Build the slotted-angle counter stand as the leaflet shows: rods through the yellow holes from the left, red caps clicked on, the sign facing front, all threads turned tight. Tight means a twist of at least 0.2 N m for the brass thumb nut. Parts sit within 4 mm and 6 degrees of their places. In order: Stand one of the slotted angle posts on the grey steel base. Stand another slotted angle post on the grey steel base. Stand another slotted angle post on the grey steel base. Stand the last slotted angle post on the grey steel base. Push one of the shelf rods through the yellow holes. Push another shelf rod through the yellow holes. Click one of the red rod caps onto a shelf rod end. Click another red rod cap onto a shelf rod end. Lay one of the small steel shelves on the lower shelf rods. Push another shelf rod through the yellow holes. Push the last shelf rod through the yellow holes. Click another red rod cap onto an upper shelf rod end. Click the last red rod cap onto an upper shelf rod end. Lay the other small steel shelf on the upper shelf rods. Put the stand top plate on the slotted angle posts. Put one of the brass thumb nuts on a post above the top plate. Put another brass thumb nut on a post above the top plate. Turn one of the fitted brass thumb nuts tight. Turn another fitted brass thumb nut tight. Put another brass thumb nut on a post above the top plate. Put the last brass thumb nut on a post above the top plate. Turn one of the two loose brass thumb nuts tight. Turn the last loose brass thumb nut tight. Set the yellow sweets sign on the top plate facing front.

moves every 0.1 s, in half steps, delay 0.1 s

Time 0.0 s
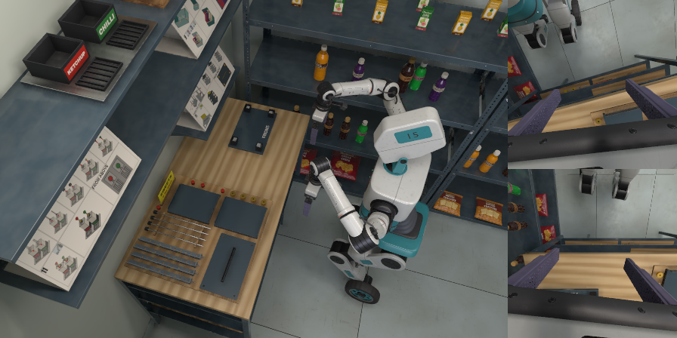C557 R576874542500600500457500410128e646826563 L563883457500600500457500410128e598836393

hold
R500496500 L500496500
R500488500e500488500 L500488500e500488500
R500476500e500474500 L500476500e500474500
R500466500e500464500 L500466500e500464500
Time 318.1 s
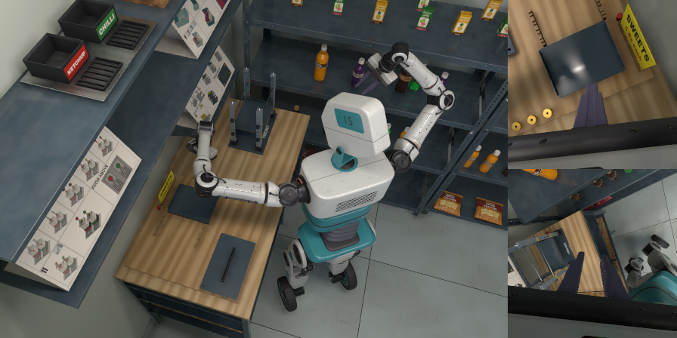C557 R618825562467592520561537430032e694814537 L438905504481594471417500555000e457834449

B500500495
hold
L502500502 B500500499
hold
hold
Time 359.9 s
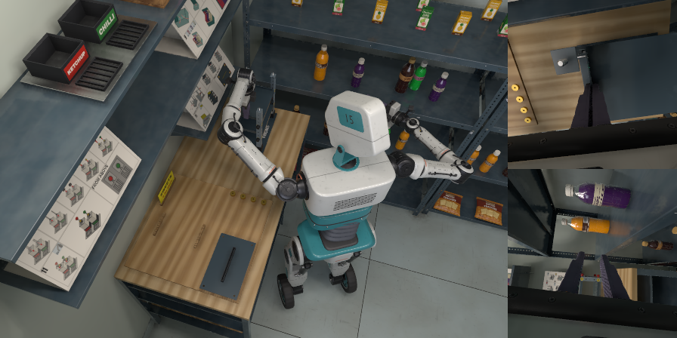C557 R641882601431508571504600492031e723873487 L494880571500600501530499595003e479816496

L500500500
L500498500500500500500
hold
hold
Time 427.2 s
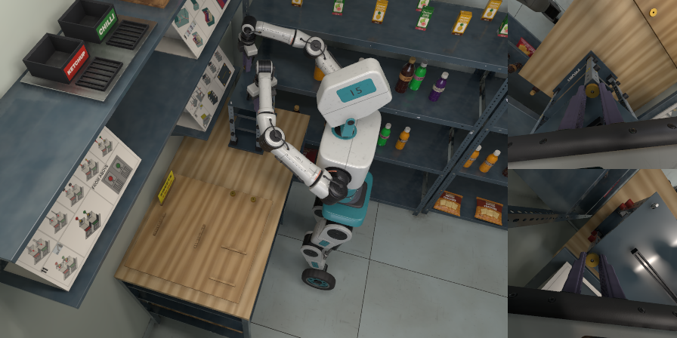C557 R493855628494600507521508403024e569807608 L509855562493599508411498454026e520814487

R500498500506434495500 L500500498504434496500
R500498500507400493500 L500500500505400493500
R500500502507394493500 L500500500507394491500
R500502502507394493500e502500500 L500500500507394491500
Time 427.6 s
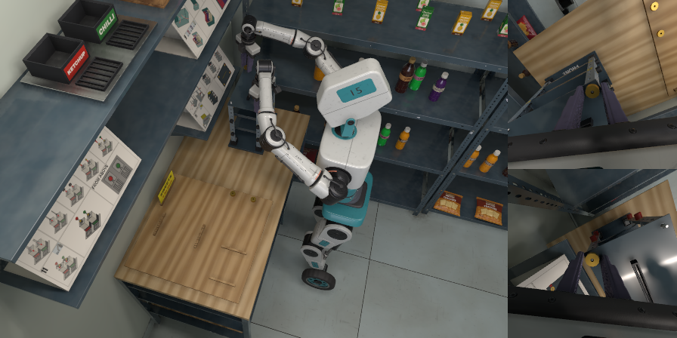C557 R493855628493600507575510435034e569808609 L509855562493599508457504410034e520813487

R500502500509394491500 L500500500507394491500
R500498498509394491500 L500500500507394493500
R500500500507394493500 L500500500507394493500e503486494
R500502500507394493500 L500500502509394491500
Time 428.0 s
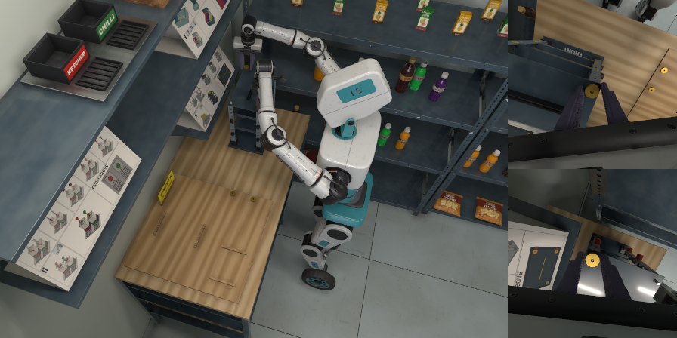C557 R493855628493599508599506511034e569808609 L509855562493599507536509407034e521811486

R500500500507394491500 L500500500509394491500
R500500500507394491500 L500500498507394491500
R500500500507394493500 L498498498507394493500
R502500502507394493500 L500498502507396493500
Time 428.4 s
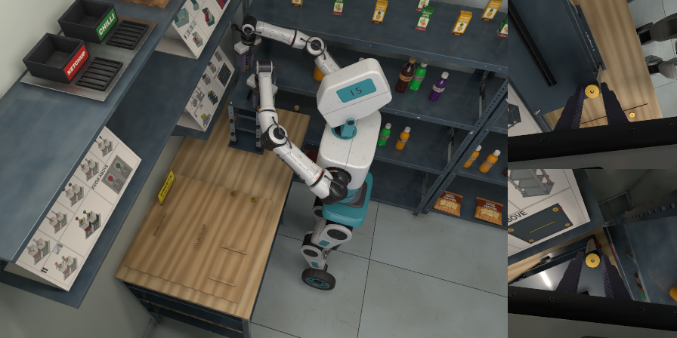C557 R493855628493599508559498581034e569809610 L509855562493599508593510464034e522809485

R500500502507396491500 L500500500507396491500
R498500500507396491500 L500500500509394491500
R498500498507394491500 L498500500509394493500
R500500500507394493500 L502500500507394491500
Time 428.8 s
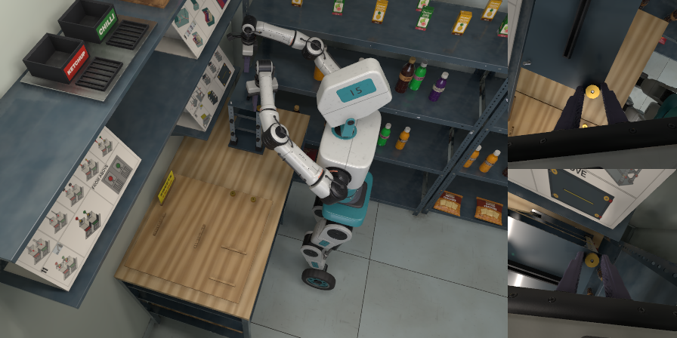C557 R493855628493599508482491598034e568811611 L509855562493599508590503543034e523807485

R500500500507394493500 L502500500507394491500e512484499
R500500502507394491500 L500500500507394493500
R500500500507394491500e498498496 L500500500507394493500
R500500498507394491500 L500500500507394491500
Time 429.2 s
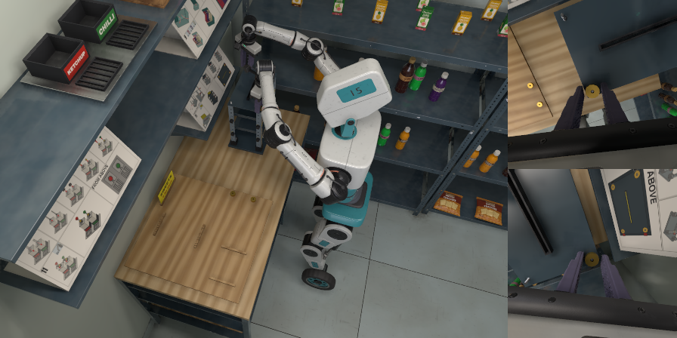C557 R493855629493599507416490553034e568811611 L509855562492599508530495595034e525804484

R500498500507394493500 L500500500507394491500
R500500500507394493500 L500498500507394493500
R500500500509394491500 L500498500507394493500
R500500500509394491500 L500500500507396491500
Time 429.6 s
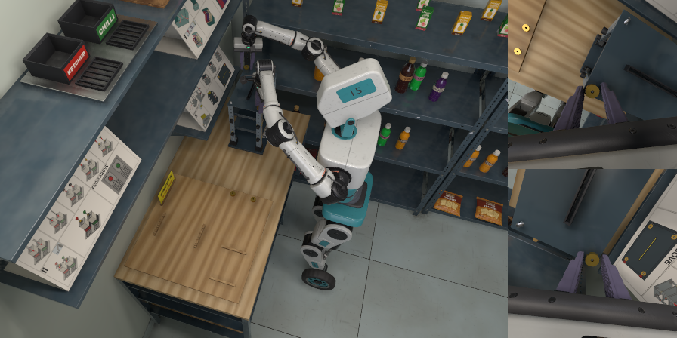C557 R493855629493599508404495474034e568812611 L509855562492599507450490586034e528802485

R498500500507394491500 L500500500509396491500
R500500500507394491500 L500500500509394491500
R500500500507402493465 L500500500507402493466
R500500500504440496500 L500500500504440496500
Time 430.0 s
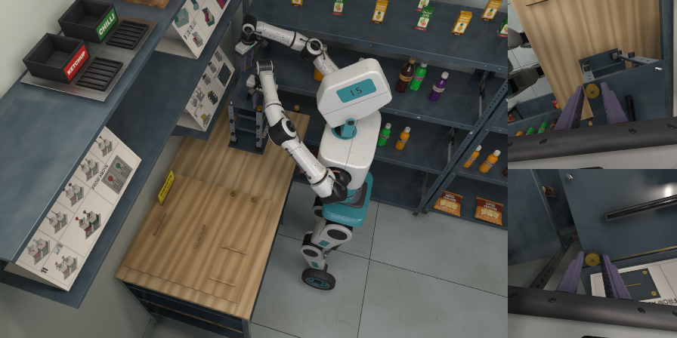C557 R493855629493599508451503413034e568813612 L509855562493599508403491524034e530799484

hold
hold
hold
hold
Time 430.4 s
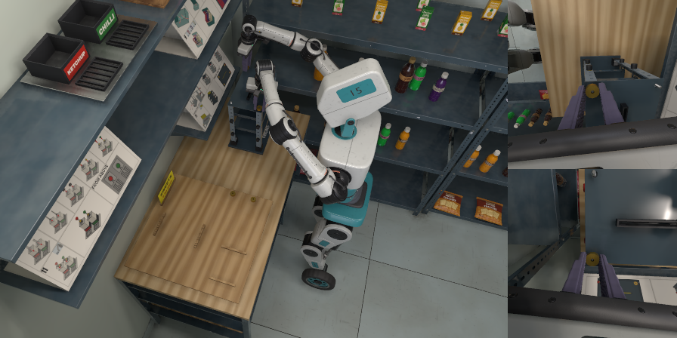C557 R493855629493600507459503409024e568813611 L509855562493599508402492516026e530799484

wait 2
R500502500498546502500 L500500500496546504500
R500502500495592507500 L500500500493590507500
R500502500493604509500e504492500 L498500500493604509500
R500502500491604509500 L500500500493606509500
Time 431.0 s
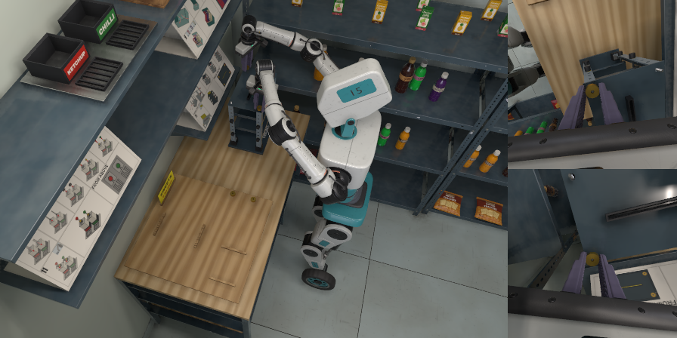C557 R493855629494599508423500436024e568812611 L509855562494600507418491557026e528801485

R500500500491606511500 L498500500493606509500
R498500500491606511500 L498500500495606509500
R498500500491606511500 L500500500495606509500
R496500498493606511500 L500500500493606509500e494506499
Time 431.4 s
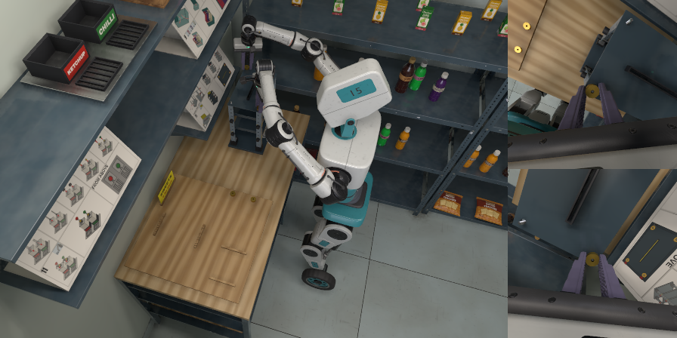C557 R494855629494600508401494512024e567812610 L509855562493599508487491599026e525804484

R498500500493606511500 L500500500493604509500
R498500500493606511500 L500500500493604509500
R498500502495606511500 L500500500491606507500
R498500502495606511500 L500502500491606507500
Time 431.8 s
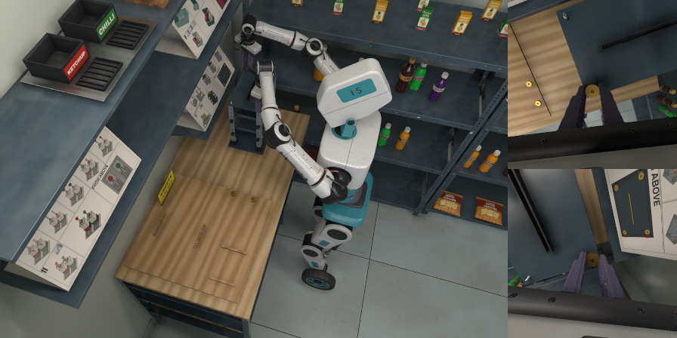C557 R494855628494600507442491581024e568811610 L509855562493599508563498578026e524806485

R498500502495606511500e508490499 L500502500493606509500
R498500500495606509500 L498502500493606509500
R498500500495606509500 L498502500491606509500
R498500500493606509500 L498500500493606511500
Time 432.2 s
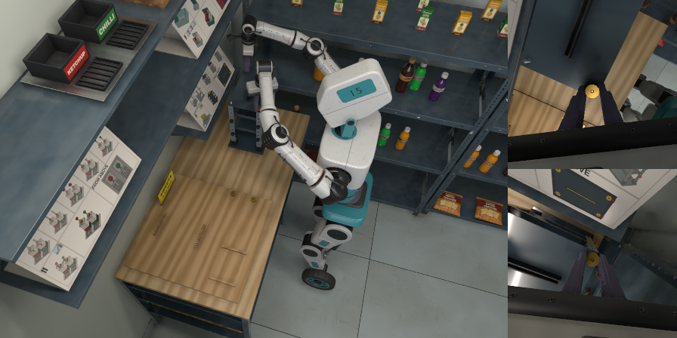C557 R494855628494600508520494598024e568810610 L509855562494600508600505507026e523809486

R500500500493606509500 L500500500493606511500
R500500500493606509500 L498500500493606511500
R498500500493606509500 L500500500493606509500
R498500500491606511500 L500502502493606509500
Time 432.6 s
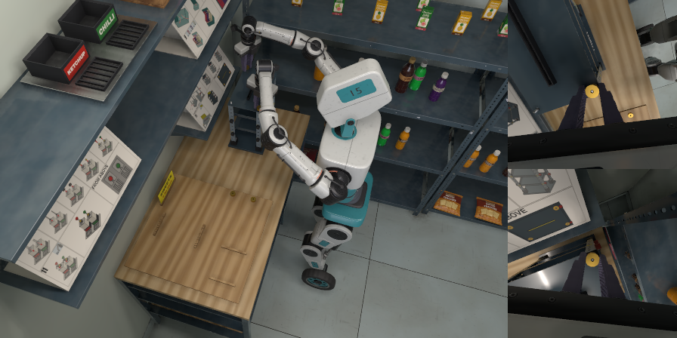C557 R494855629494599508585501552024e568809609 L509855562493599507572510432025e522811486

R498500498491606511500e506490499 L500500500493606509500
R498500498493606511500 L500500500493606509500
R498498500493606511500 L500500500493606507500
R498498500493606511500 L500500500493606507500
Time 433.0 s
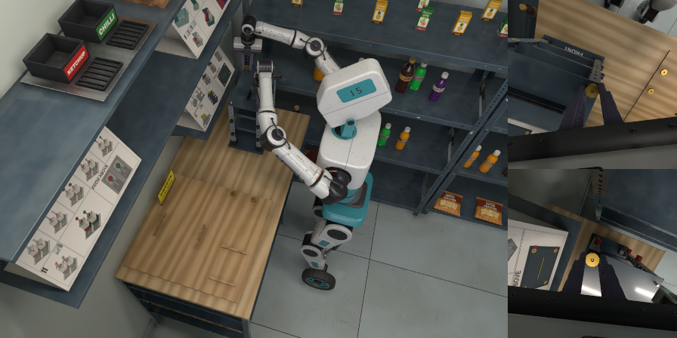C557 R494855628494600508596508474024e568808608 L509855562493599508499508400025e521813486

R498498500493606511500 L500502502493606509500
R498498500493606511500 L500502500493606509500
R498498500493606511500 L500502498491606509500
R500498502495590509510 L500500500493590509510
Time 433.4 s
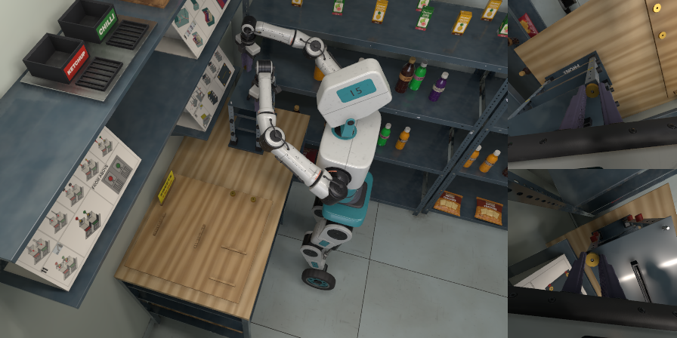C557 R493855628493600507546509411024e569807608 L509855562494599508426501433025e520815487

R500498502500514502500 L500500500498514502500
R500498500506436495500 L500500498502434498500
R500498502507402493500 L500500500505400493500e506486499
R500500502507394491500 L502500502507394491500
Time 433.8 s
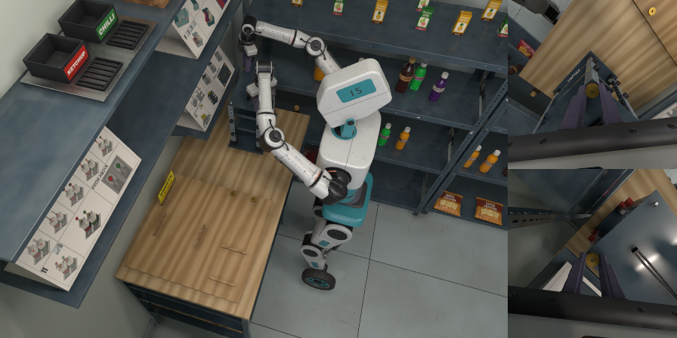C557 R493855628493599507551510415035e569808609 L509855562493599507431500427027e521814487

R500502500509392491500 L500500500507394491500
R500502498509392493500e504496504 L498500500507394493500
R502500500507394493500 L498500500507394493500
R502498500507396491500 L502498500509394491500
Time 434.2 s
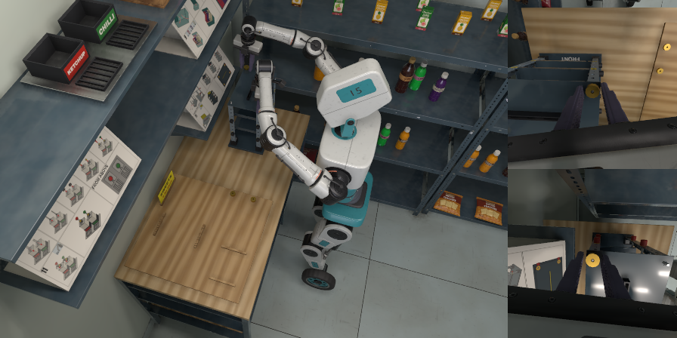C557 R493855629493599508598508481034e569808609 L509855562493599507506508400035e521812487

R500500500507394491500 L500500500509394491500
R498500500507394491500 L498500500507394491500
R500500502507394493500 L500500500507394493500
R500500500507394493500 L500500500507394493500
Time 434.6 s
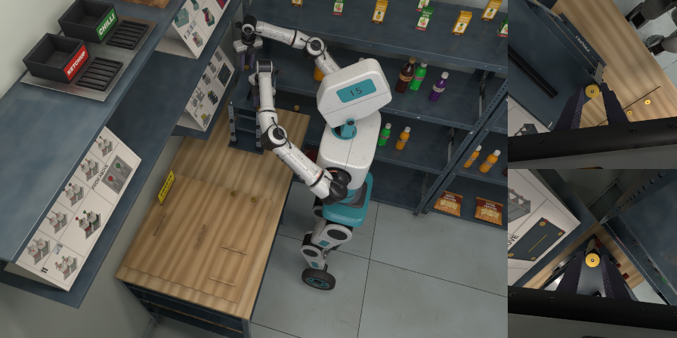C557 R493855629494600508581501559034e569810610 L509855562493599507577510437035e522810486

R500500500507394493500 L500498500509394491500
R500500500507394491500 L500500500509394491500
R500500502507394491500 L500500500507396493500
R498500500507394493500 L500500500507396493500
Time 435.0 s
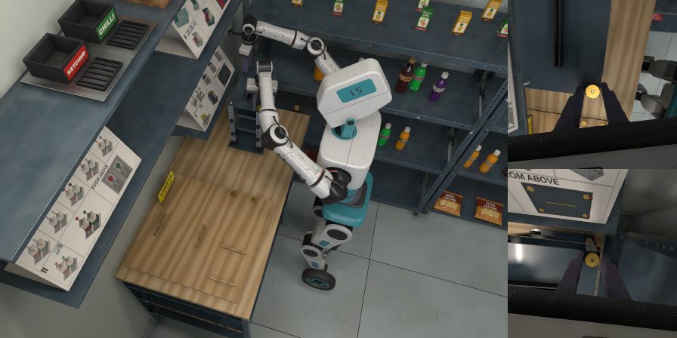C557 R494855629493599507512493599034e568811610 L509855562493599508599506514035e523808485

R500500500507396493500 L502500500507394491500e510484495
R500500500507394491500 L500500498507394491500
R500500500509394491500e500498498 L500498500507394493500
R500500498507394491500 L500500500507394493500
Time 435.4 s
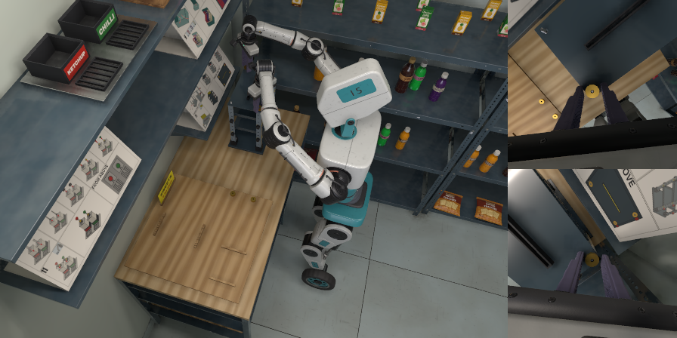C557 R493855629493599508436490576034e568811611 L509855562493599507557498582035e525805485

R500500500507394491500 L500500500507394491500
R500500500507394493500 L500500500509394491500
R500500500507394491500 L500500500507394493500
R500500500507394491500 L500498500507394493500
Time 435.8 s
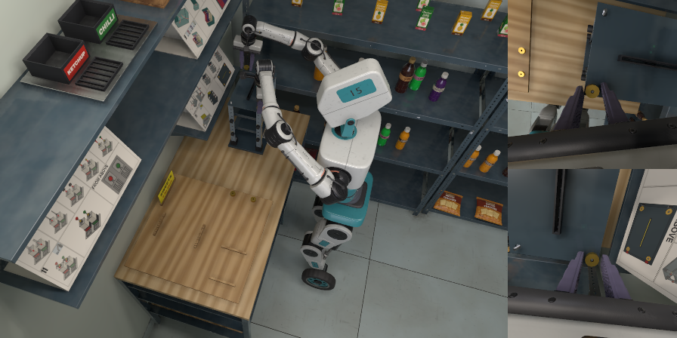C557 R493855629493599508400492504034e568812611 L509855562493599508479491597035e527803484

R498500500507394491500 L500500500507394491500
R500500500507394491500 L500500500507394491500
R500500498507394493500 L500500500507396493500
R500500500507402493465 L502500500507402493466
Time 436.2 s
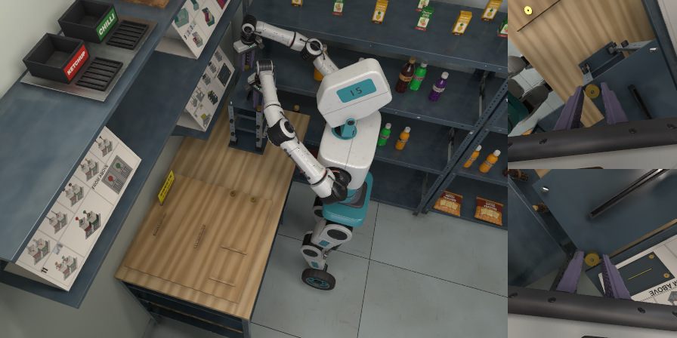C557 R493855629493600507429500430034e568813612 L509855562493599507414490550035e529800485

R500500500506442495500 L502500500506440495500
R500500500502482498500 L500500500502482498500
hold
hold
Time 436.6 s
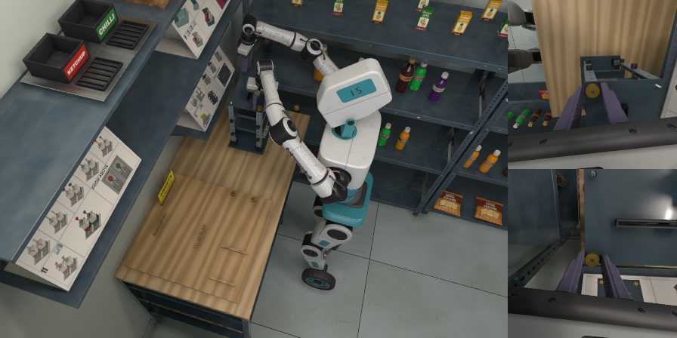C557 R493855629493599508459504409025e567814611 L509855562493599508402492516026e530799484

hold
hold
hold
R500502500496546504500e504490500 L500500500496546504500
R500502500495592507500 L500500500493590507500
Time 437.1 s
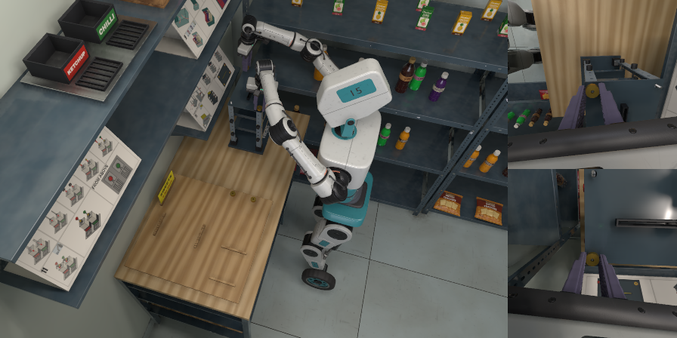C557 R493855629493599507454503411024e568813611 L509855562493599507403492521026e529800484

R500500500493604507500 L498500500493604509500
R498500500491604509500 L498500502495606509500
R500500500491606511500 L500500502495606509500
R500500500493606511500 L500500500493606509500
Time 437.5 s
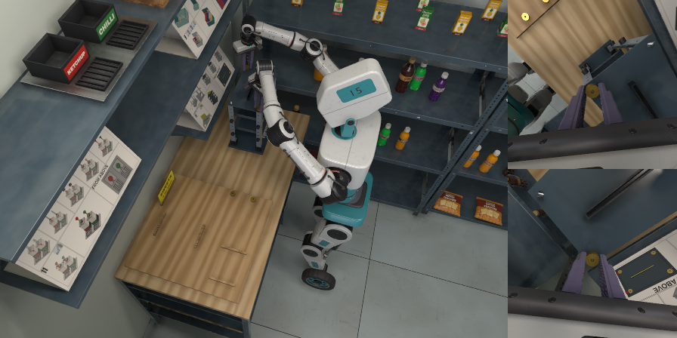C557 R494855629495600508404497472024e567812610 L509855562493600507448490585025e527803485

R498500500493606511500 L500502500493606509500e494506499
R498500500493606513500 L498502500493606509500
R498500500493606513500 L498502500493606507500
R498500502493606511500 L500500500493606507500
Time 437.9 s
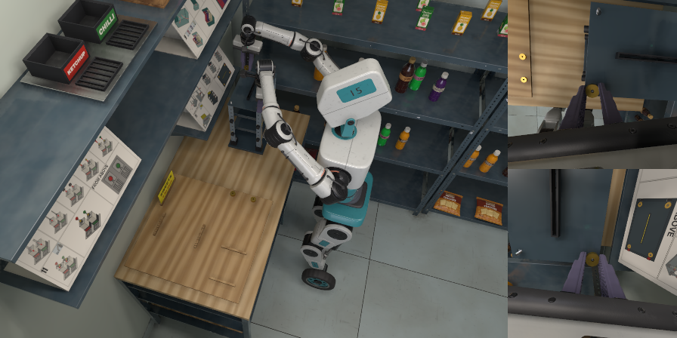C557 R494855628494600508414491551024e568812611 L509855562493599507528495596025e525805485

R496500500493606511500 L500500500493606509500
R498500500495606511500 L500500498493606509500
R498500502495606511500 L500500500491604509500
R498500502493606509500e504490496 L498502500491604511500
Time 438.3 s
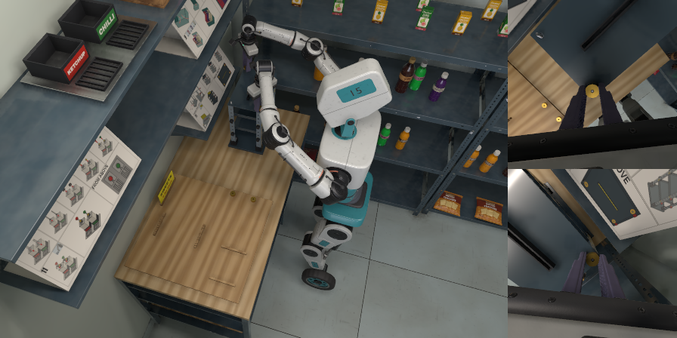C557 R494855628493600507479491597024e568811611 L509855562494599509589502546025e523808485

R500500500493606509500 L498502500491606511500
R500500500495606509500 L498502498491606511500
R500500500493606509500 L498502500493606511500
R498500500493606509500 L498500500493606511500
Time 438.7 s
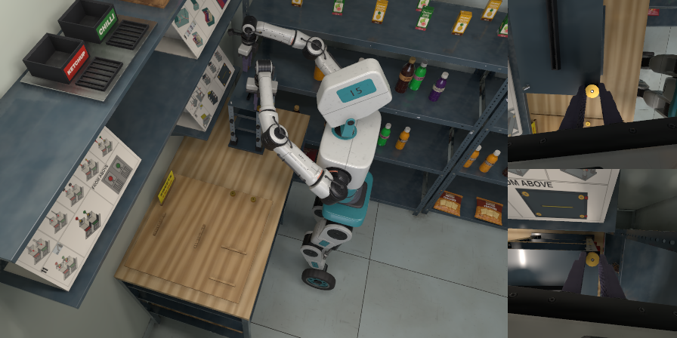C557 R494855628493599508557497582024e569809610 L509855562494600508594508467025e522810486

R498500500493606509500 L498500500493606511500
R498500500491606509500 L500500500493606511500
R498498500491606511500 L500500500493606509500
R498500498493606511500 L500500500493606509500
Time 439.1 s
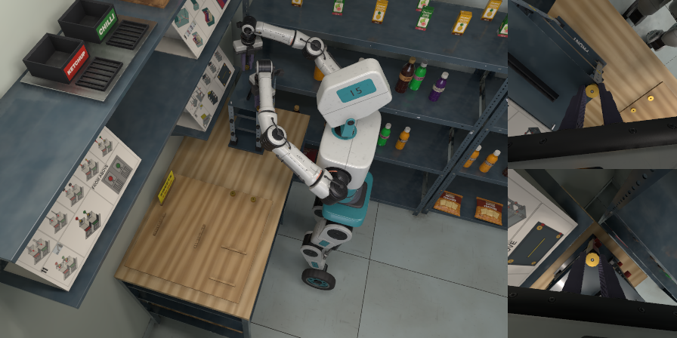C557 R494855629494600508599504514024e568809609 L509855562493599508539510408025e521812486

R498500498493606511500 L500500500493606509500
R498500500493606511500e506490497 L500502500493606509500
R498500502493606511500 L500502502493606509500
R498500500493606511500 L500502500491606509500
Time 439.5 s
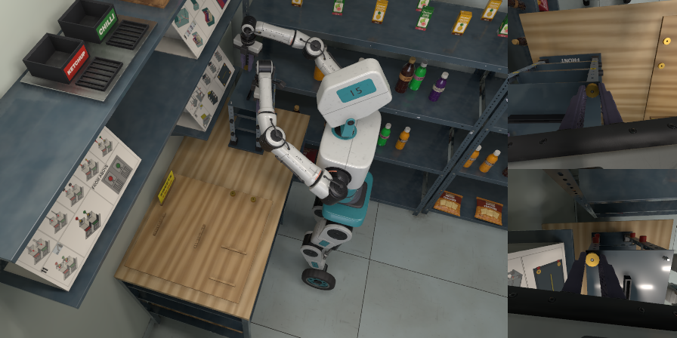C557 R494855628494600508577509437024e568808608 L509855562493599508459505409025e520814486

R498500500493606511500 L500500500491606509500
R498500502495590509510 L500500500493590507510
R498500502500514502500 L500500500498514502500
R500500500506434495500 L498500498502436498500
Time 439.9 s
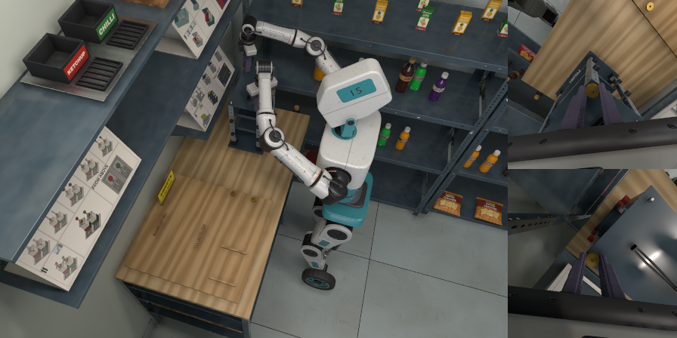C557 R493855628493599507521509403024e569807608 L509855562494599508411499454024e520815487

R500500500507400493500 L500500500505400493500
R500500502507394491500 L500500502507394493500
R500500500507394491500 L500500500507394493500e506486495
R500500498507394491500 L500500500507394491500
